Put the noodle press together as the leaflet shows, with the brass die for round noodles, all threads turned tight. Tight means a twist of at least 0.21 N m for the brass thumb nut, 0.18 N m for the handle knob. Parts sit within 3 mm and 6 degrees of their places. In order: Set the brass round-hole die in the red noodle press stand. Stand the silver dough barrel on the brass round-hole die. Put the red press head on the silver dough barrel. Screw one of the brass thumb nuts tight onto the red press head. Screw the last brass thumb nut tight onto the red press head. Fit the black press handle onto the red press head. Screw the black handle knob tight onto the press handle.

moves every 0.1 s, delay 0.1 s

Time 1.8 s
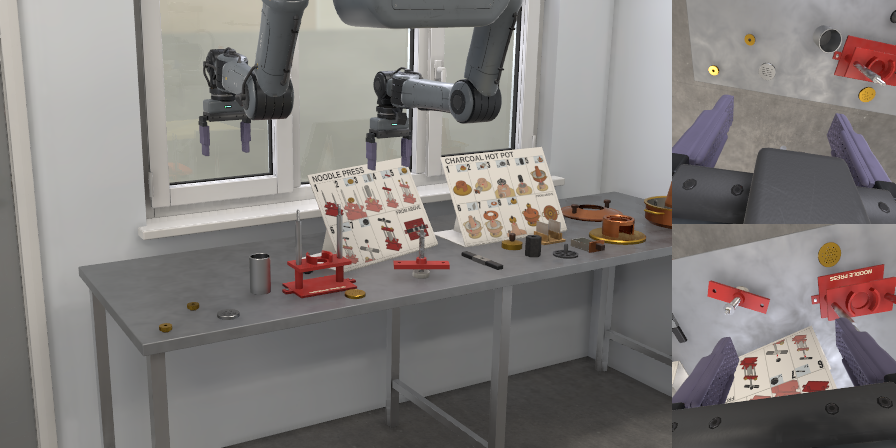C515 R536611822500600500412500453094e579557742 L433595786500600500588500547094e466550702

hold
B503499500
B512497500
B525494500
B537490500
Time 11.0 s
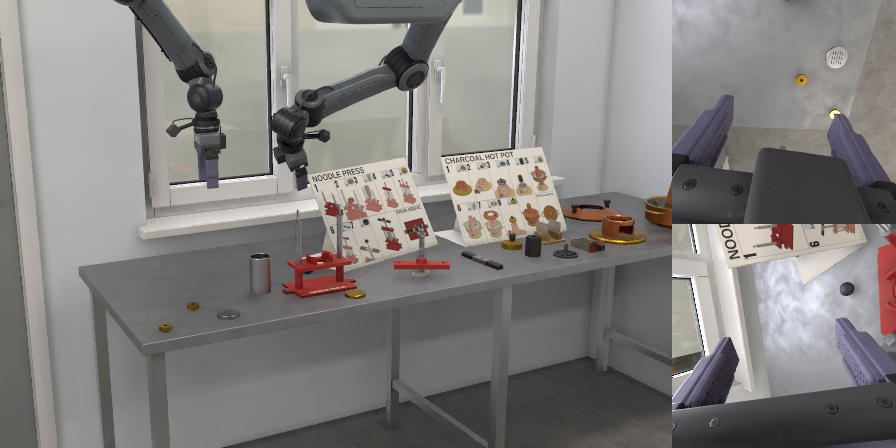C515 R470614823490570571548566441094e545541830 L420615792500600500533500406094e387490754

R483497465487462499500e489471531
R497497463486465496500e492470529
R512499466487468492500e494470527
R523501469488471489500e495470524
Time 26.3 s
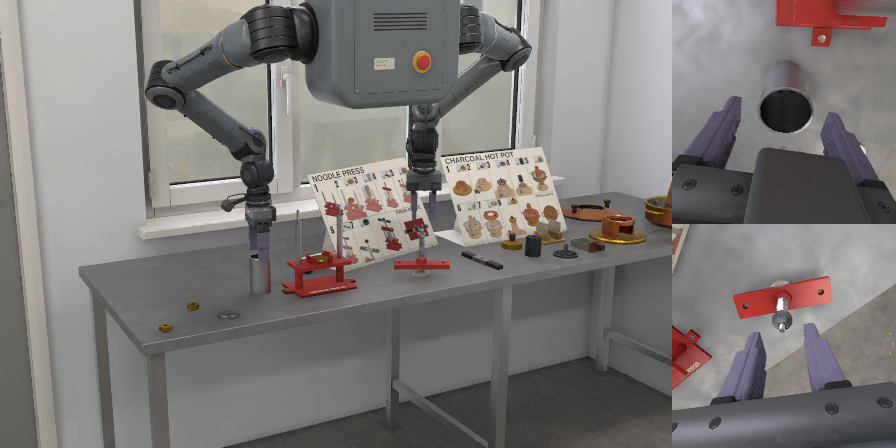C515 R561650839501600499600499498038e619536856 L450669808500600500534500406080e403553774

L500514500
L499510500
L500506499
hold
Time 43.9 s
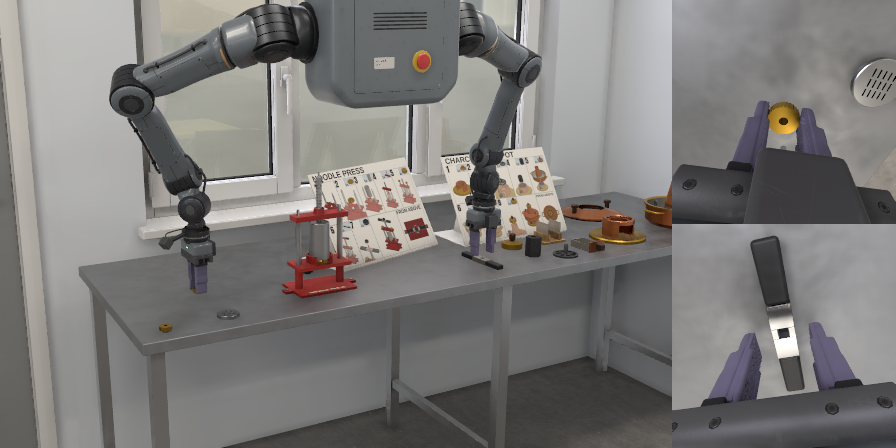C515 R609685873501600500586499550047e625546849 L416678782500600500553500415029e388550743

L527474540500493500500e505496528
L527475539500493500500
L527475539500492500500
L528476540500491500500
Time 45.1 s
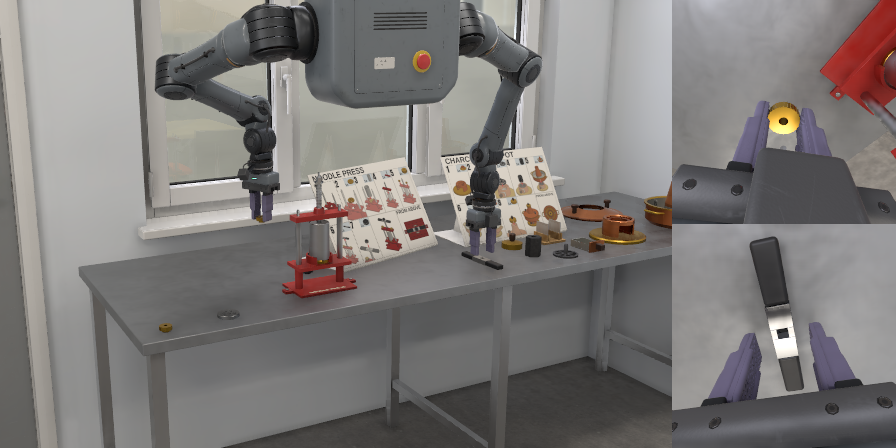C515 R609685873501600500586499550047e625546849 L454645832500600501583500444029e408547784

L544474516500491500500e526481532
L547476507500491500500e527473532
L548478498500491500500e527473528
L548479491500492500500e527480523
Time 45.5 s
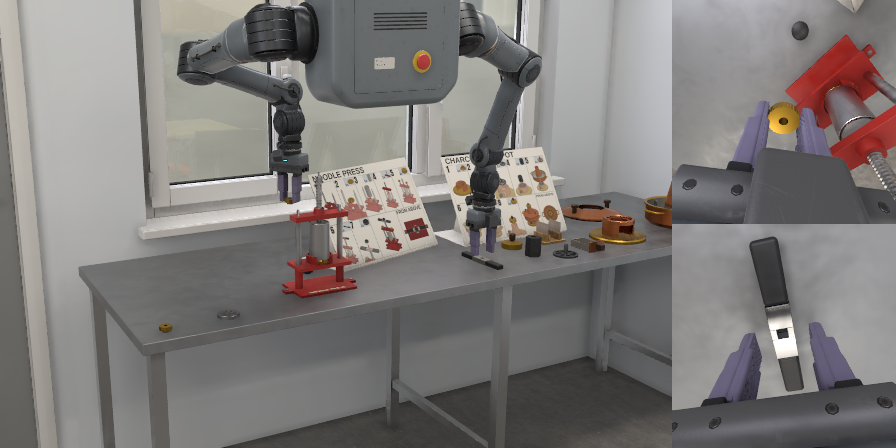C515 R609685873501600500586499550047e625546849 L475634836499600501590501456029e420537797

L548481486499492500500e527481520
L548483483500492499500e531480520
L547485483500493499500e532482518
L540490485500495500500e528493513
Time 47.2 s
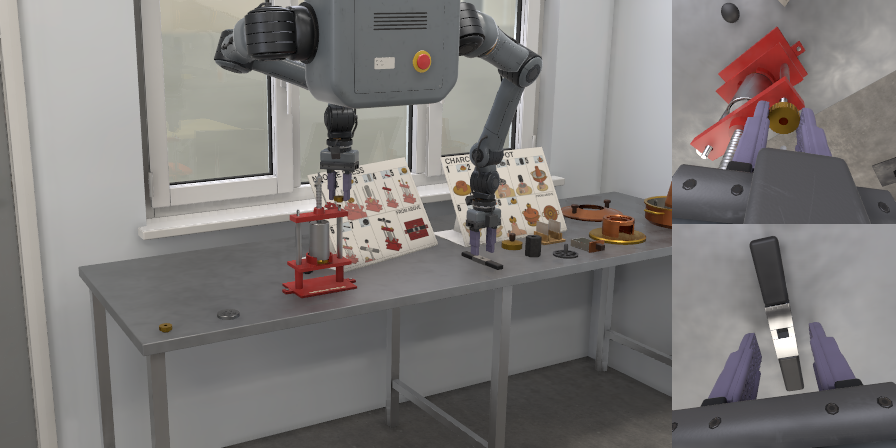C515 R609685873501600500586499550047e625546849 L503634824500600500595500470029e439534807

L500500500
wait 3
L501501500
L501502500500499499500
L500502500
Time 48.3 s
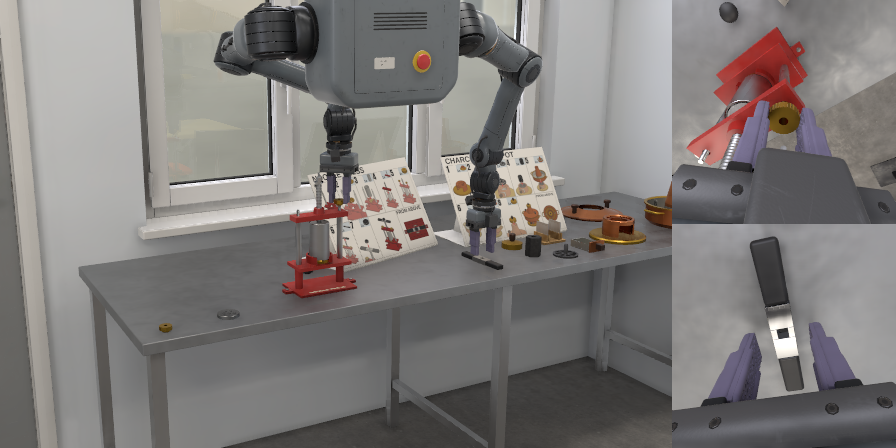C515 R609685873501600500586499550047e625546849 L503635824500600500595500470029e439535807

L500506500
L500505500
L500503500
L500502500
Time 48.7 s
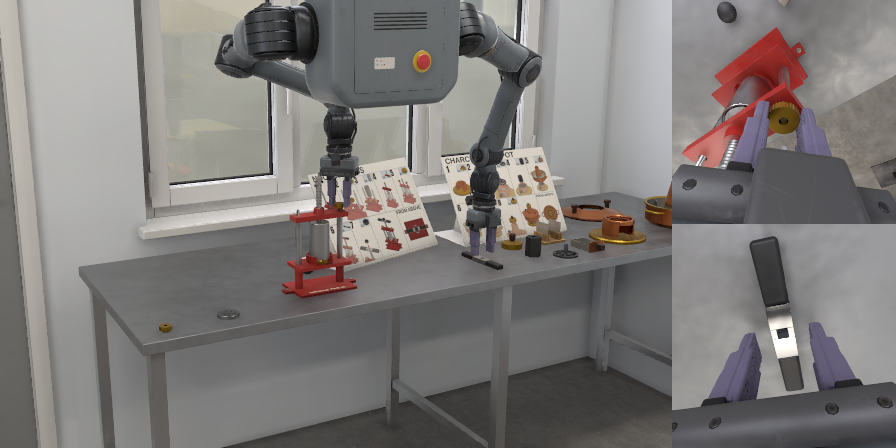C515 R609685873501600500586499550047e625546849 L503637824500600500595500470029e439537807

hold
hold
L501502500500525500500
L501503500500550500500e506484505
L501503500500559500500
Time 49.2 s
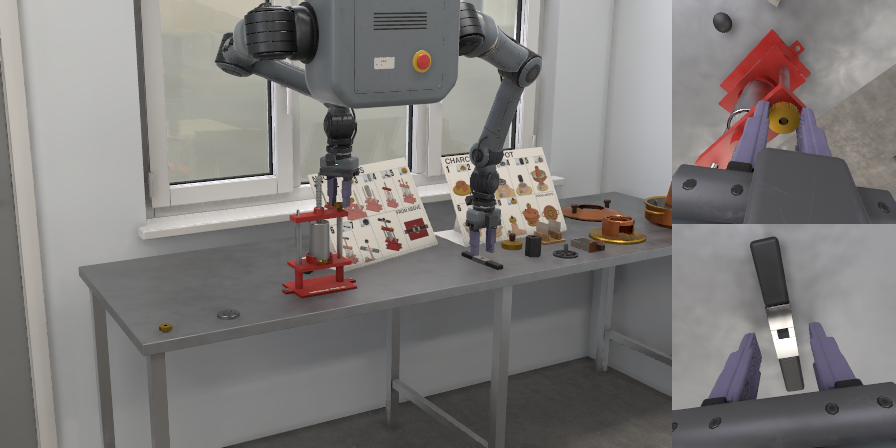C515 R609685873501600500586499550047e625546849 L503637824500600500579500438029e441533808

L501503500500559500500e511480506
L501503500501560500500
L501503500501560500500
L501503499500560500500e506491502
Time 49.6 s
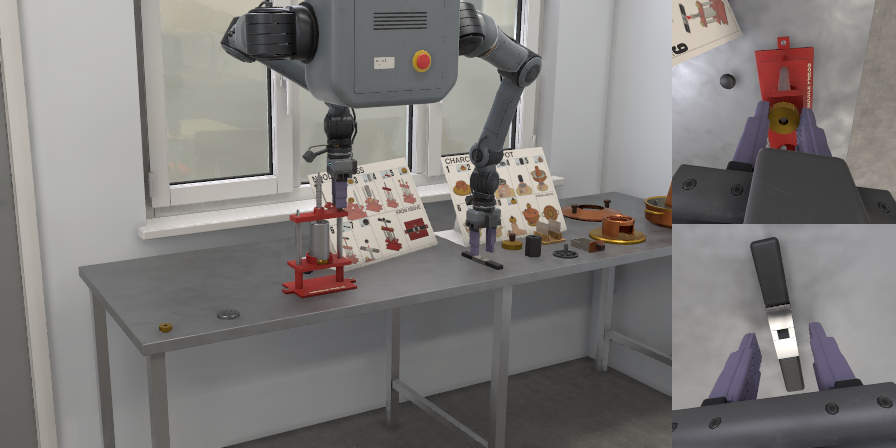C515 R609685873501600500586499550047e625546849 L503637824500600500501500400029e445525810

L501503499500560500500e504497501
L501503499500560500500e501500500
Re503501498 L501503499500560500500e500502500
L501503499500560500500e500505500
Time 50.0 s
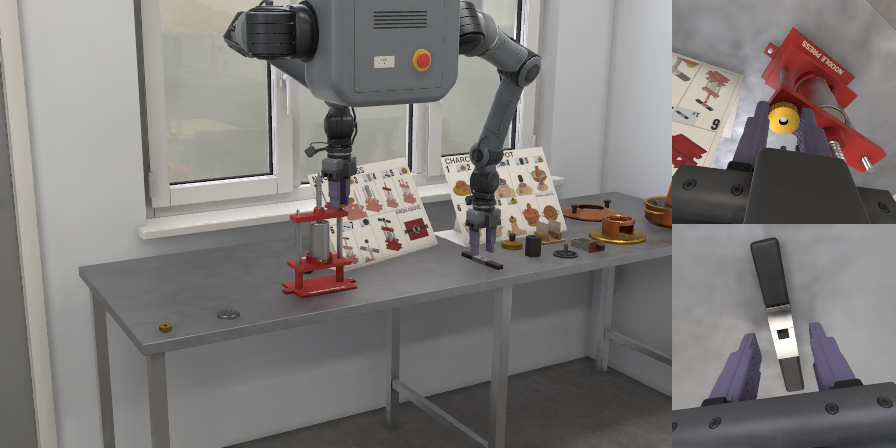C515 R609685873500600500586499550047e625546849 L503638824500600500423500437029e446524810

L501503499500560500500e501502500
L501503499500560499500e500501500
L501503499500560500500e498503499
L501503499501560500500e501501500
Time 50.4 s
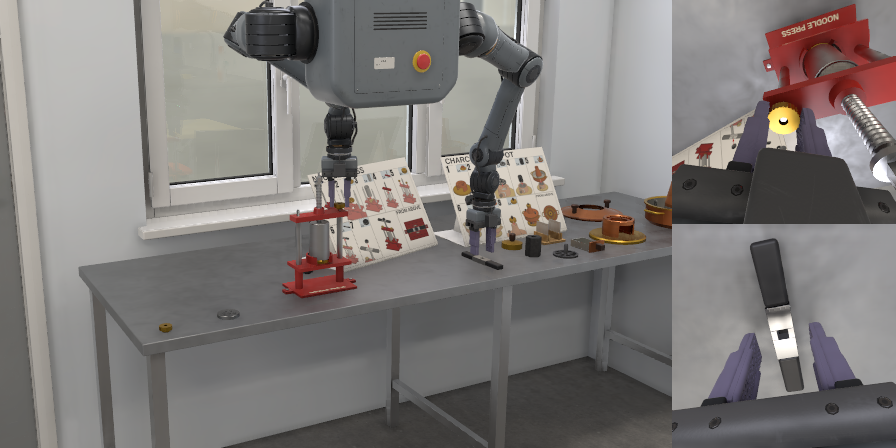C515 R609685873501600500586499550047e626546848 L503638824500600500402500521029e445524810

L501503499500560500500e501498500
L500503499500560500500e500502500
L500503499500560500500e500502500
L500503499500559500500e500501500
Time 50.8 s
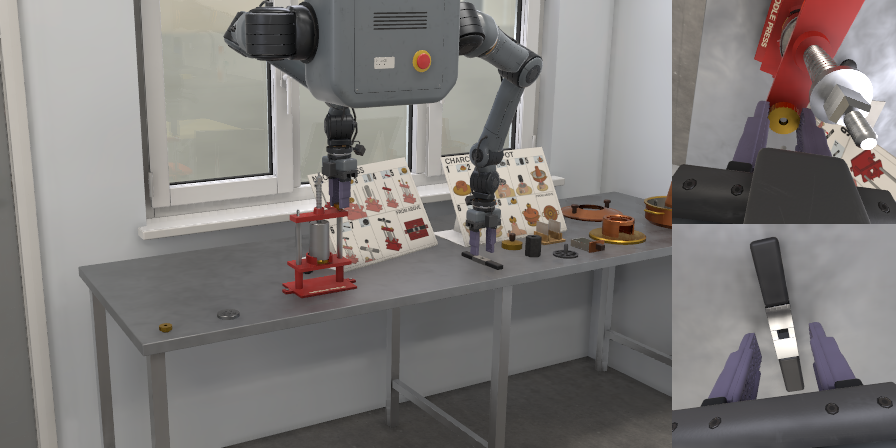C515 R609685873501600500586499550047e626546848 L503638824500600500455500590029e446523810

L500503499500559500500e498504499
L500503499500560500500e498504499
L500503499500560500500e501500500
L500503499500560500500
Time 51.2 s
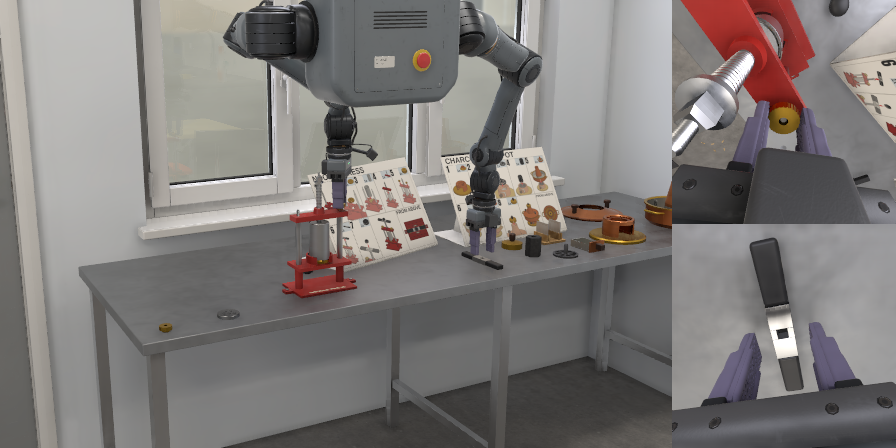C515 R609685873501600500586499550047e625546848 L503638824500600500541500591029e446524810

L500503500500557500510
L500503500500538500508
L500503500500518500500
hold
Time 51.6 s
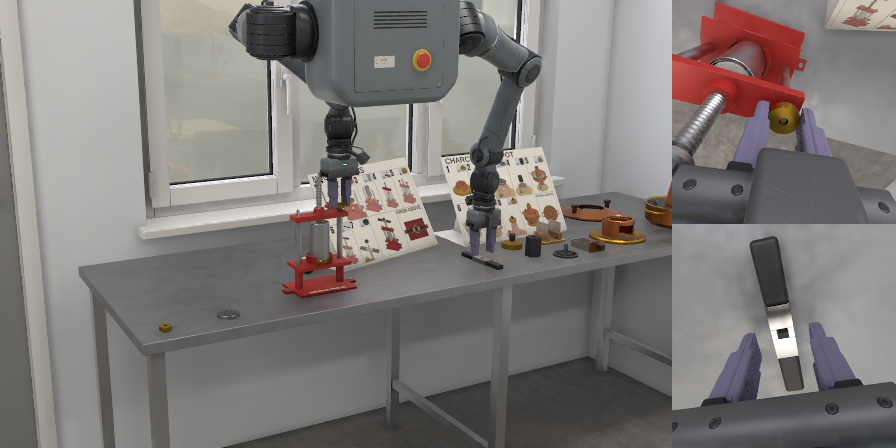C515 R609685873501600500586499550047e625546848 L503638824500600499584500554030e449518811

L500503500501502500500
hold
L500499500500500500500
hold
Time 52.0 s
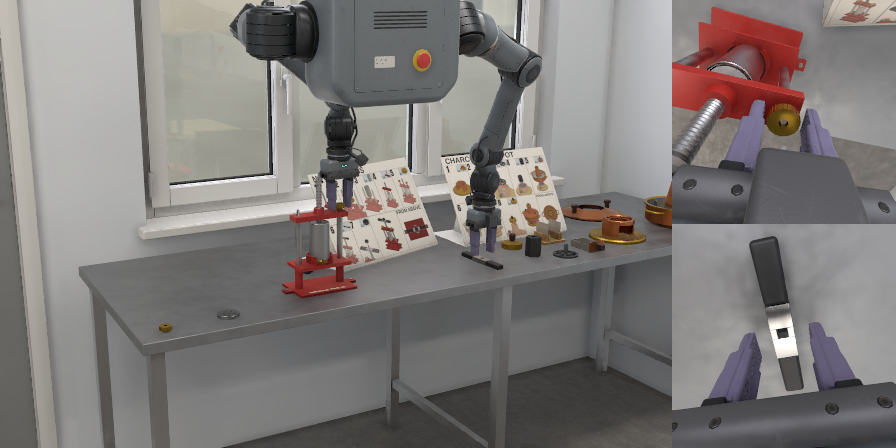C515 R609685873501600500586499550047e625546848 L503638824500600500585500552037e449519811

hold
hold
L500500499500476500500e487520497
L500500499500451500500
L499500499499442500500
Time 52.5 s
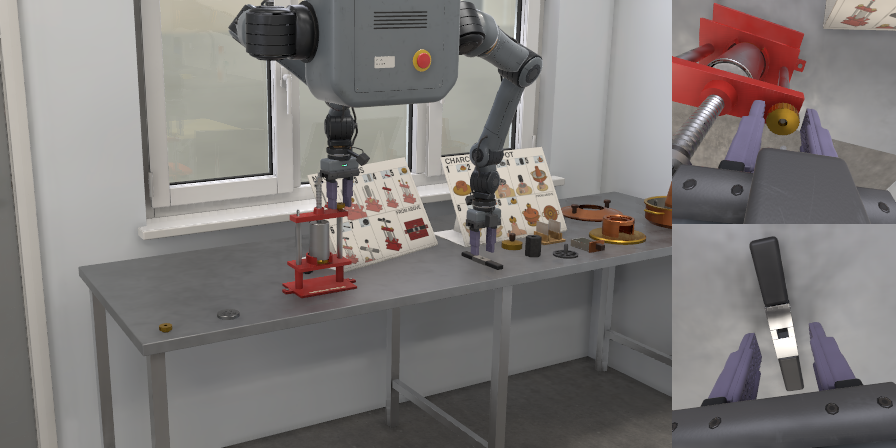C515 R610685873501600500586499550047e626546848 L504638824500600500569500572037e445525810

L500500501500442500500
L500501501500441500500
L500500500500441500500
L500500500500441500500e494515495
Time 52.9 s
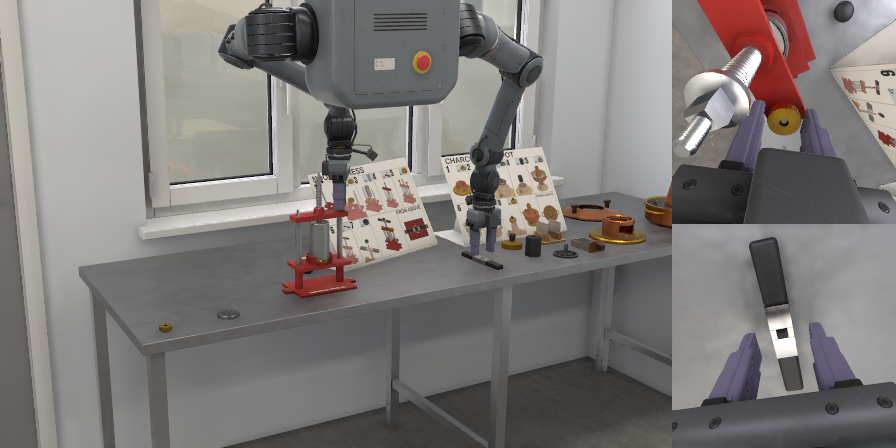C515 R609685873501600500586499550047e626546848 L503638824501600500488500599037e440534808

L500500500500442500500
L500500500500442500500
L500501500500442500500e497512496
L500500500500441500500e500501500
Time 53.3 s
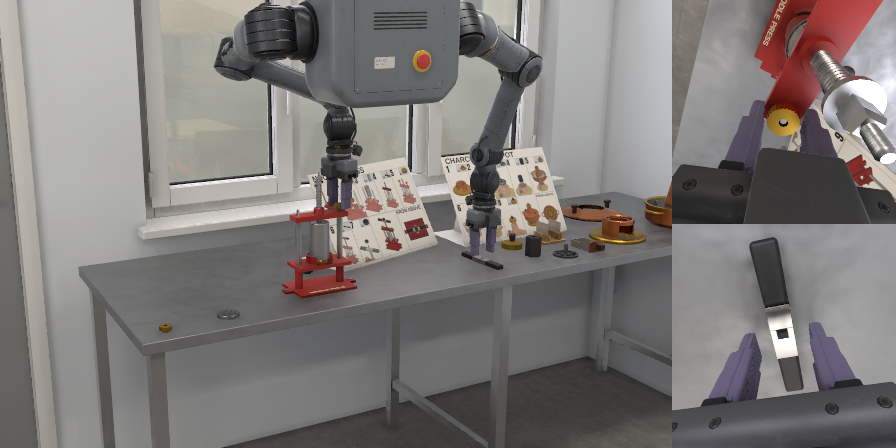C515 R609685873501600500586499550047e626546848 L503638824500600500416500554037e438540805

L500500500499441500500e500500500
L501500500499442500500e501498501
L500500500500442500500e502499501
L500500500500442500500e499499500
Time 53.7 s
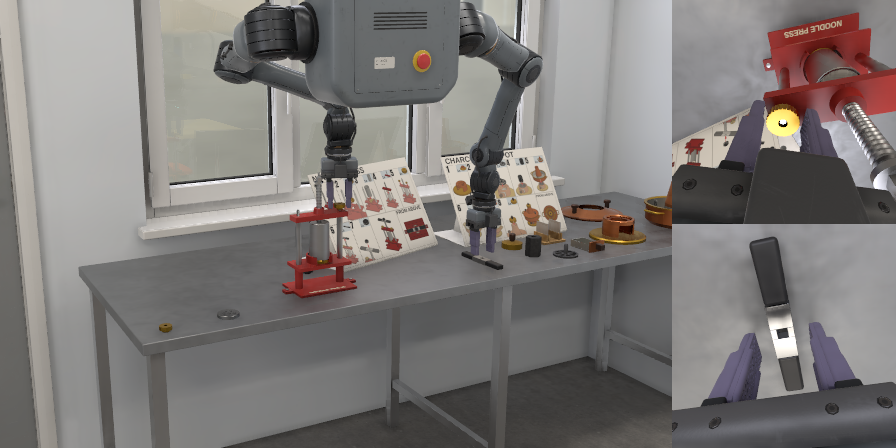C515 R609685873501600500586499550047e626546848 L503638824500600500405500468037e439540806

L500500500500441500500e501497501
L500500500500441500500e500500500
L500499500500441500500e500500500
L500500499499441500500e500503499
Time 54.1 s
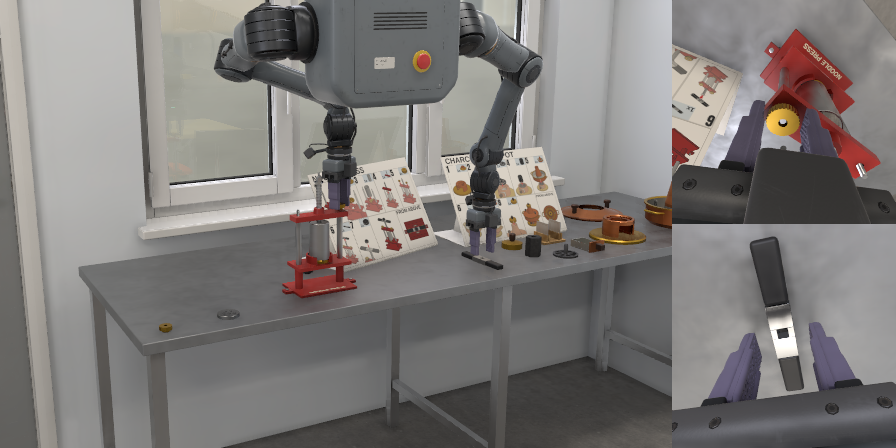C515 R609685873501600500586499550047e626546848 L503638824501600500465500406037e439539806

L500500500499442500500e500500500
L500500500500442500500e500501500
L500499500500442500500e501498501
L500500500500441500500e501498501
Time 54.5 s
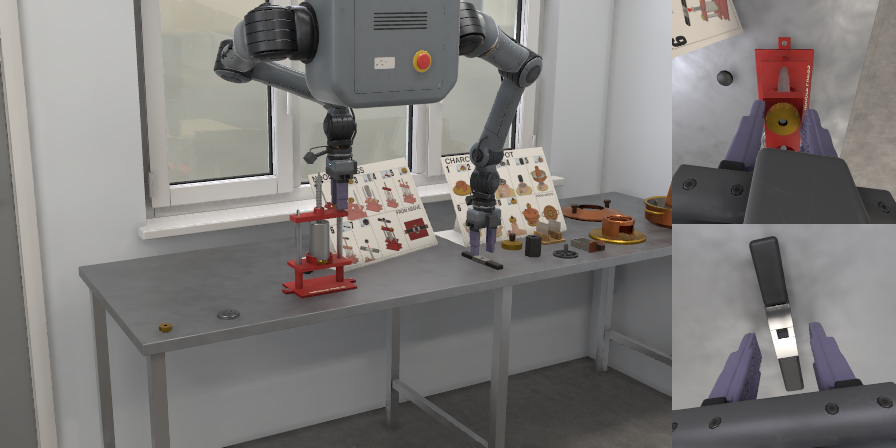C515 R609685873501600500586499550047e626546848 L503638824500600500550500413037e439539806

L500500500500445500480e500500500
L500500500500463500500
L500500500500483500500
R500500500 L500500500499494500500
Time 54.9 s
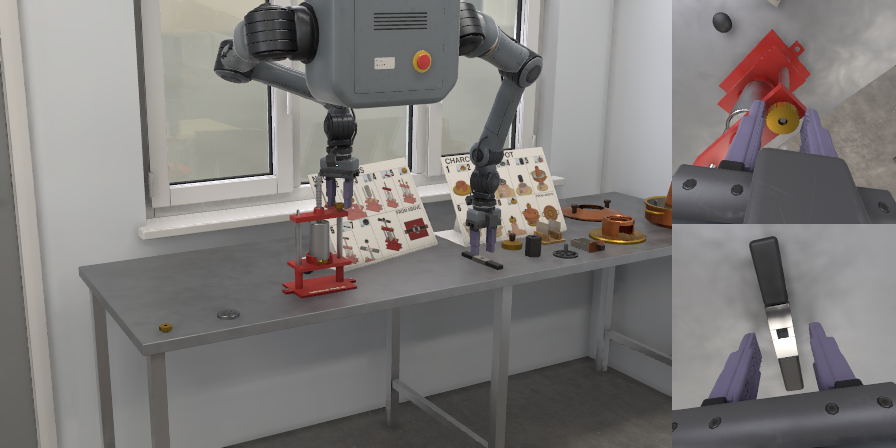C515 R609685873501600500586499550047e626546848 L503638824500600500593500463037e439540805

hold
hold
hold
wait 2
L501500500500525499500e501489503
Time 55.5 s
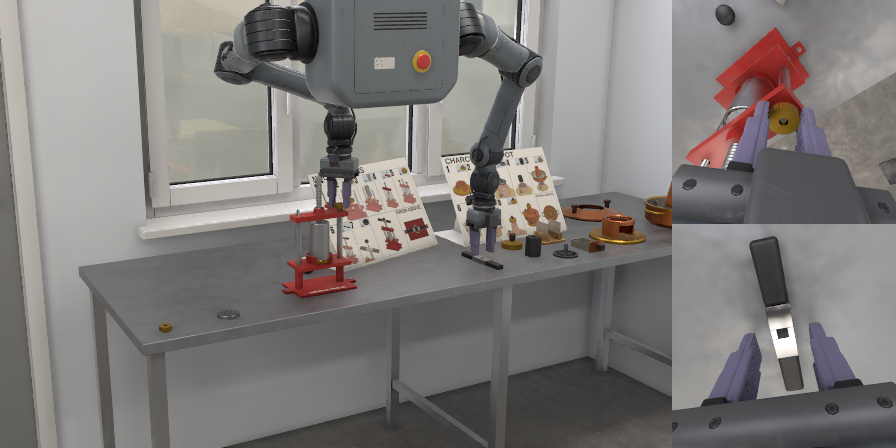C515 R609685873501600500586499550047e626546848 L503638824500600500594500466029e439540806

L501500500500550499500
L501500500501559500500
L501500500501559500500e507480506
L501500500500559500500
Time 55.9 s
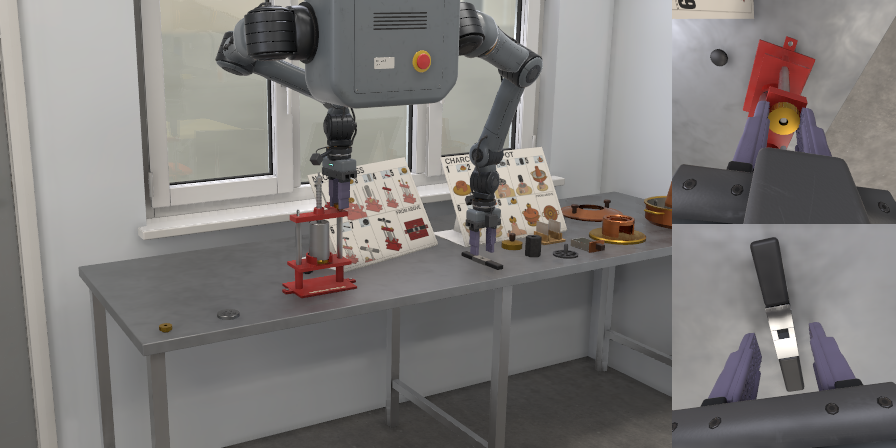C515 R609685873501600500586499550047e626546848 L503638824500600500539500408029e441532808

L501500500500559500500
L501500500500559500500e511479505
L501500500500559500500e510484504
L501500499500559500500e506491502
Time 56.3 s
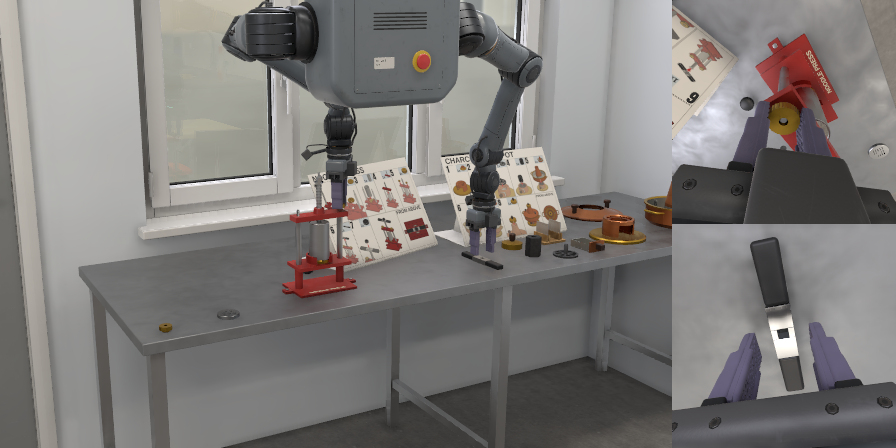C515 R609685873501600500586499550047e626546848 L503638824500600500453500412029e445525810

L501500499500560500500e500499500
L501500499500560500500e500501500
L501500499500559500500e501498500
L501500499500559500500e498500499
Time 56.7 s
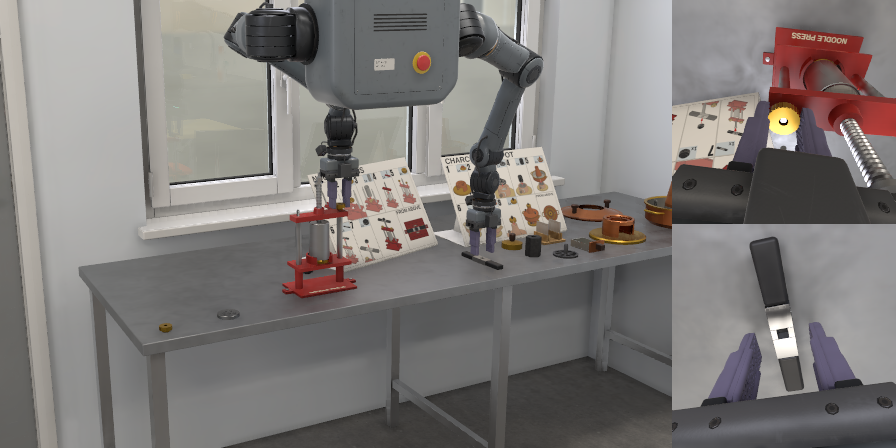C515 R609685873501600500586499550047e626546848 L503638824500600500402500482029e446524810

L501500499500559499500e497502499
L501500499500559499500e499501500
L500500499500559500500e500499500
L500499499500559500500e497502499
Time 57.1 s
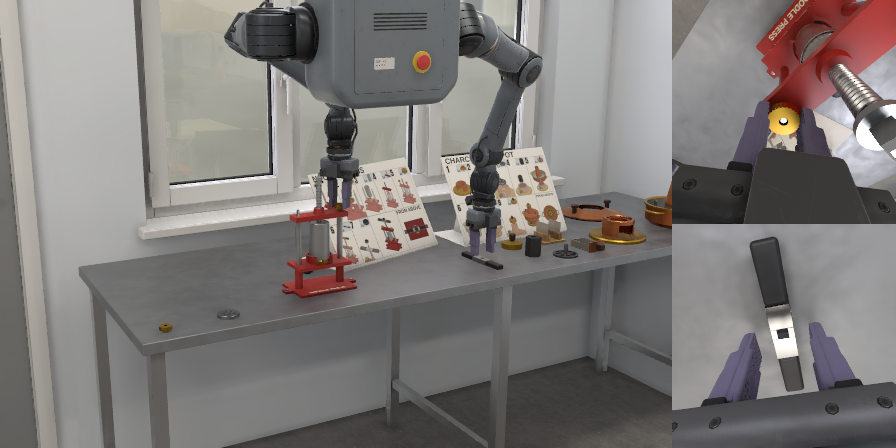C515 R610685873501600500586499550047e626546848 L503638824500600500424500565029e446524810

L500499499500560500500e500499500
L500499499500559500500e500498500
L500499499500559500500e500500500
L500499500500559500500e500500500
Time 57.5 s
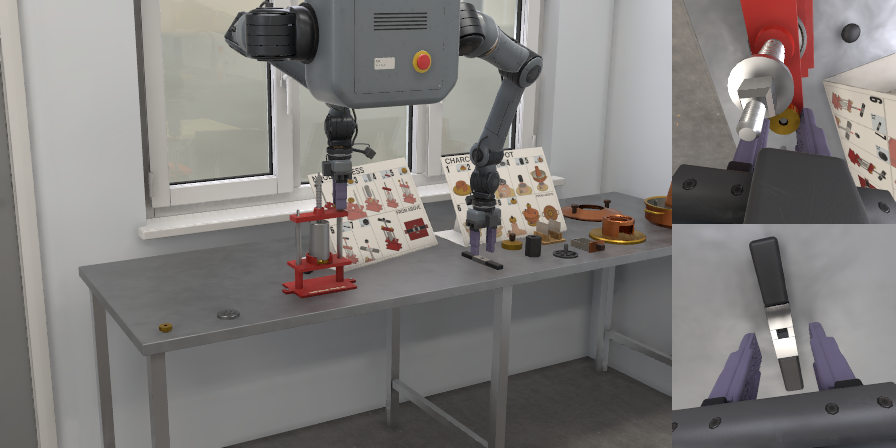C515 R610685873501600500586499550047e626546848 L503638824500600500504500600029e446524810

L500499500500559500500e500501500
L500499500500559500500
L500499500500556500510
L500499500500538500508
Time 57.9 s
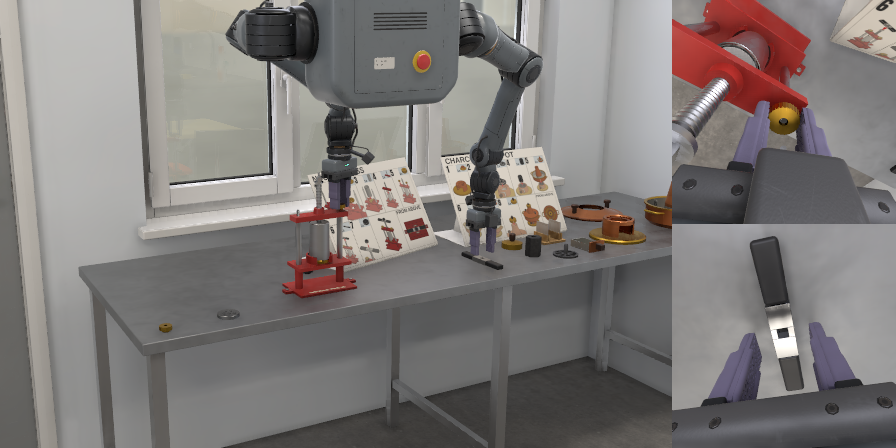C515 R609685873501600500586499550047e626546848 L503638824500600500579500561029e448520811

L500499500500517500500
L500499500500505500500
L500500500500501500500
hold
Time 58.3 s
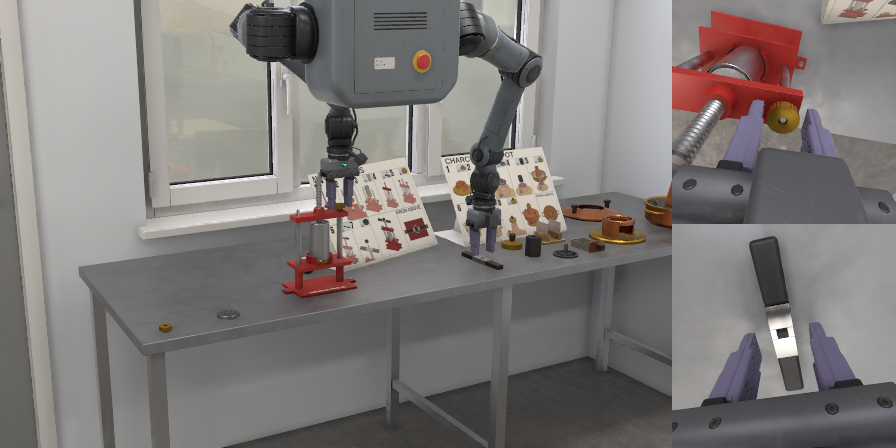C515 R609685873501600500586499550047e626546848 L503638824500600500588500548037e449519811

hold
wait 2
L500500500500475500500
L499500500500450500500
L499500500500442500500
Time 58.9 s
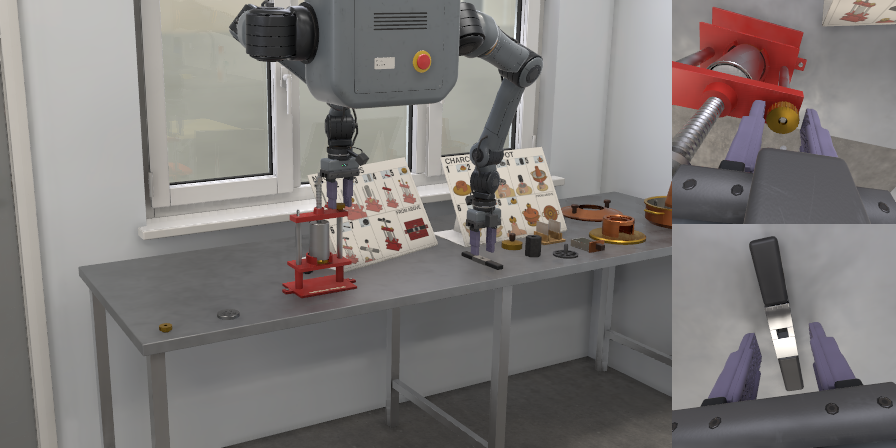C515 R610685873501600500586499550047e626546848 L504638824500600500573500569037e447523810

L500500500500441500500
L500500500500441500500
L500500500500441500500
L499500500500441500500
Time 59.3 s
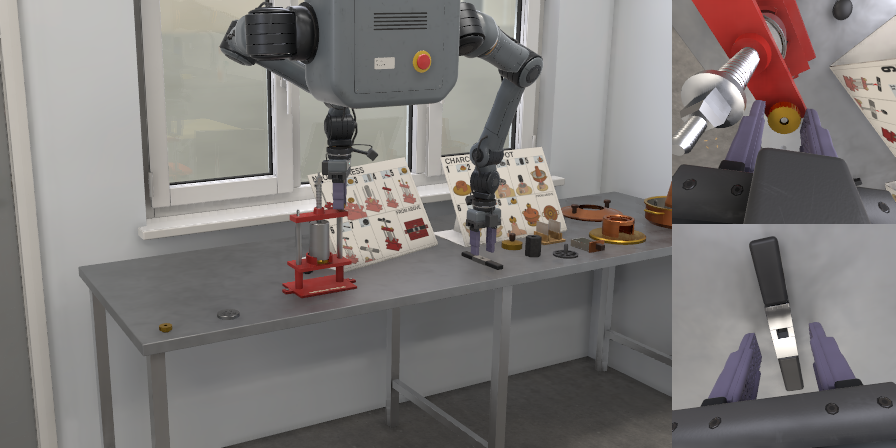C515 R610685873501600500586499550047e626546848 L503638824500600500492500600037e441532808

L500501500500441500500
L500501500500441500500
L500500500500441500500e496514495
L500500500500441500500e500504499
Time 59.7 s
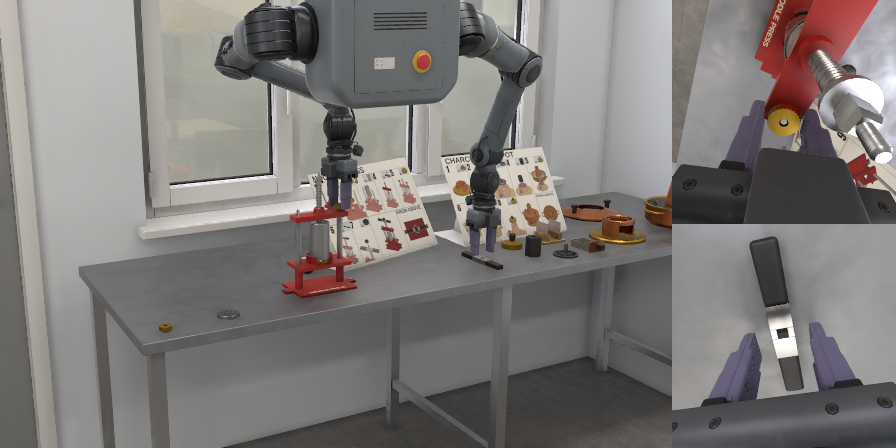C515 R610685873501600500586499550047e626546848 L503638823501600500417501556037e438540806

L500500501500441500500e501498501
L500500500500441500500e500501500
L500500500500441500500e502498501
L500500500499441500500e501501500
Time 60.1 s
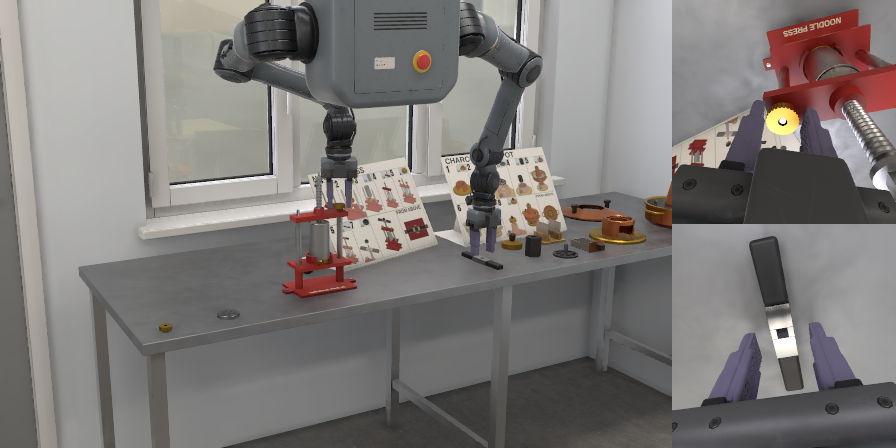C515 R609685873501600500586499550047e626546848 L503638824500600500404500470037e439539806

L500500500499441500500e500500500
L500500500500441500500e499502499
L500500500500441500500e500500500
L500500499500441500500e499499500
